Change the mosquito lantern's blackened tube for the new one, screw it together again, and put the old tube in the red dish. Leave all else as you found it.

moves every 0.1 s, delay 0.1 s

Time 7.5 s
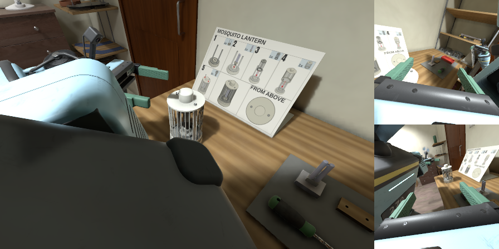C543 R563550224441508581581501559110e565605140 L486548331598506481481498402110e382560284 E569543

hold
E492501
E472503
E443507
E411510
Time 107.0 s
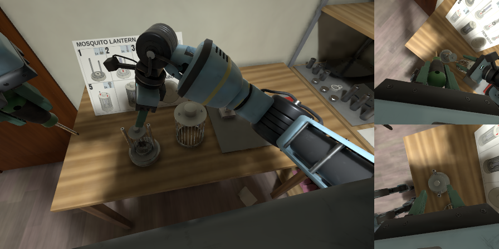C553 R466595326463593492479500598050e554575309 L439553295489594533575486565032e377508240 E488552

hold
R498505500500500500496
R496511499e496507496
R493518498500500500495
R492523499
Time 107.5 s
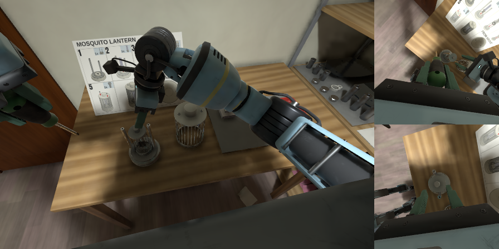C553 R465598326463593492479500598041e552578308 L439553295489594533575486565032e377508240 E488552

R492523499500500500495
R493519499
R495514498500500500495
R497508499
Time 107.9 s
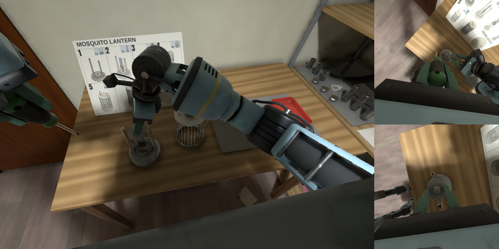C553 R462608326464593492479500598031e551581306 L439553295489594533575486565032e377508240 E488552

R499503500
hold
R500501500500500500495
hold
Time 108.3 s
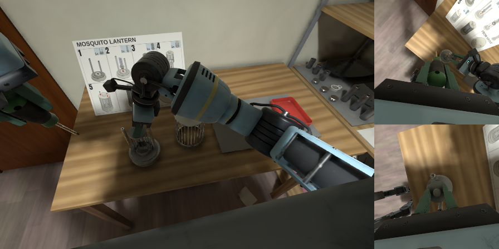C553 R461609325463593492479500598026e551581306 L439553295489594533575486565032e377508240 E488552

R500501500500500500495
hold
R500501500500500500495
hold
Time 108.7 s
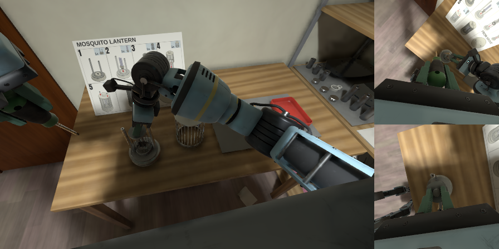C553 R461609326463593492479500598017e551581306 L439553295489594533575486565032e377508240 E488552

R500501500500500500495
hold
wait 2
R500499500
R500496500
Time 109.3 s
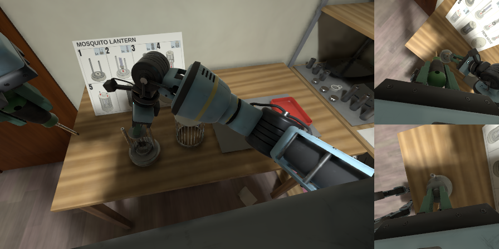C553 R461609325463593492479500598016e551581306 L439553295489594533575486565032e377508240 E488552

R500488500
R500480499
R500471499
R500464500
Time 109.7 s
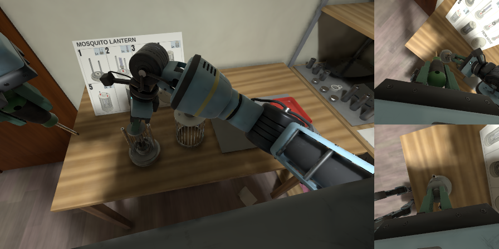C553 R461601325463593492479500598016e550578308 L439553295489594533575486565032e377508240 E488552

R500460500e492481506
R500459500e490480506
R499458500e494472509
R500458500e499465510
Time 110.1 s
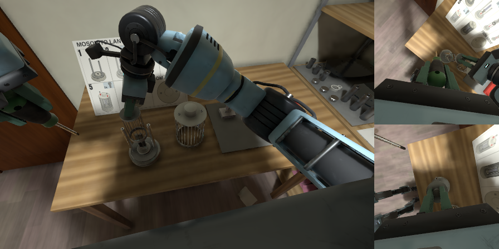C553 R461582325463593492479500598016e547567311 L439553295489594533575486565032e377508240 E488552

R502459499e503464509
R506463498e506467508
R518474496e519476508
R530484492e531488507
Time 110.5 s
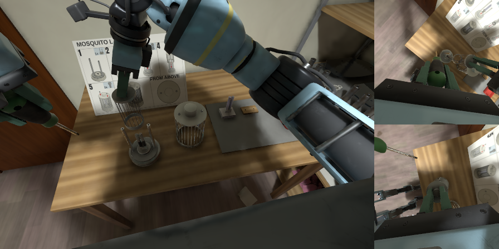C553 R465567324464593493479500598016e551553315 L439553295489594533575486565032e378508240 E488552

R541495489e543496505
R546504488e549501502
R542516489e546511498
R537529490
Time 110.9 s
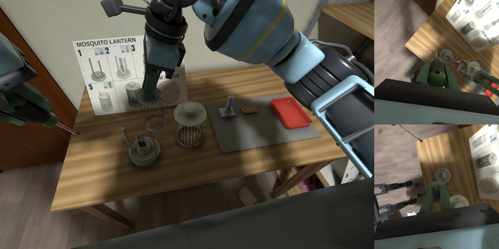C553 R483569320463593493479499598016e571554316 L439553295489594533575486565032e377508241 E488552

R531538491
R527543493
R522546494
R519547495
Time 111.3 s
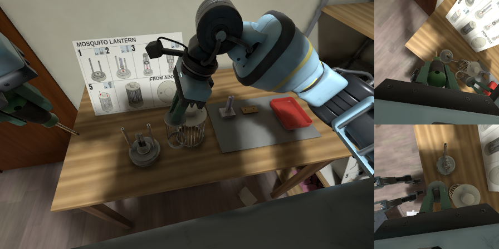C553 R496587317463593492479500598016e586566311 L439553295489594533575486565032e377508240 E488552

R513549497
R506550499
R502545500
R501538500
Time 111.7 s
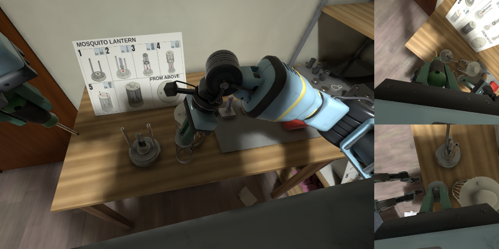C553 R499608316463593492479500598016e592577306 L439553295489594533575486565032e377508240 E488552

R500526500
R500516500
R500509500
R500505500500500500526
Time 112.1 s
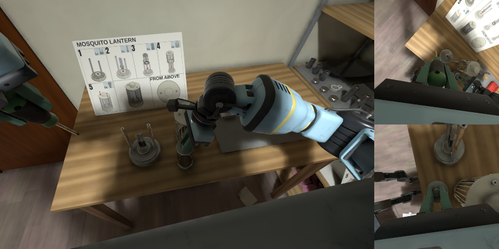C553 R499617316463593492479500598016e593580303 L439553295489594533575486565032e377508240 E488552

hold
hold
hold
hold
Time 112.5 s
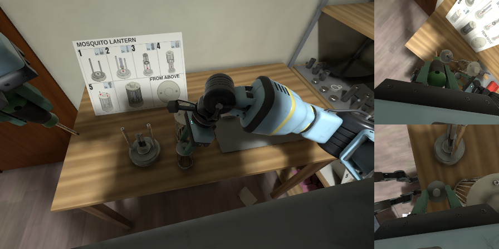C553 R499617316463593492479500598042e593581303 L439553295489594533575486565032e377508241 E488552

hold
R500496500
R500489500
R497479501
R493473502500500499503
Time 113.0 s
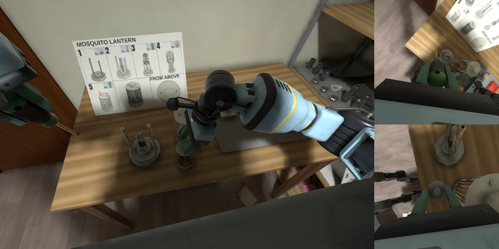C553 R499612316463593492479500598042e592578305 L439553295489594533575486565032e377508240 E488552

R483473505501500497500
R473477509501500496505
R464481511501500495500
R460484513501500495507
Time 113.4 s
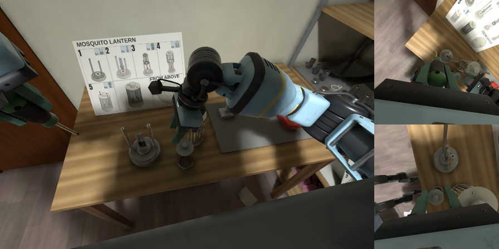C553 R488601319469595493479500598046e577572311 L439553295489594533575486565032e377508240 E488552

R460488513501500495500
R463494512501500496500
R467504511501500498500
R473512509
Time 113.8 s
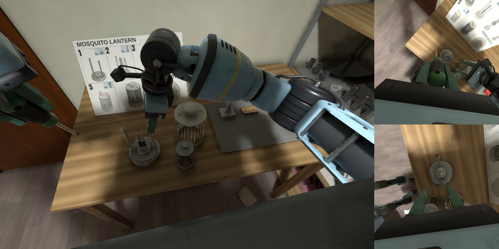C553 R471599325475597494478500598049e558566313 L439553295489594533575486565032e377508241 E488552

R482513506
R490509504
R495505502
R498502501
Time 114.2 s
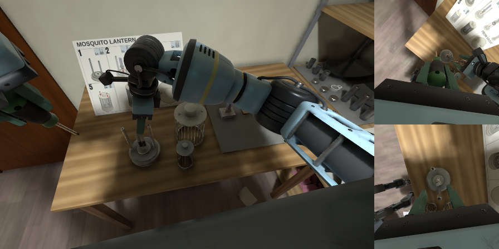C553 R465603326474597494478500598049e552567312 L439553295489594533575486565032e377508240 E488552

hold
hold
hold
R499504500500500499497
R498510500
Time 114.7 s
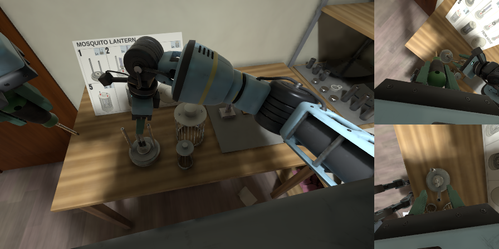C553 R465604326474597495479500598049e552567312 L439553295489594533575486565032e377508240 E488552

R497517499
R496522499500501500497
R495524499
R495524499500500500497
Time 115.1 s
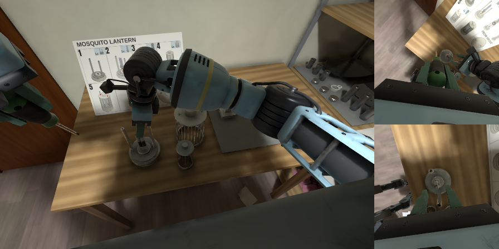C553 R464612326475597494479500598043e551571311 L439553295489594533575486565032e377508240 E488552

R496521499
R496518499500500500497
R496512500
R498508500500500500497
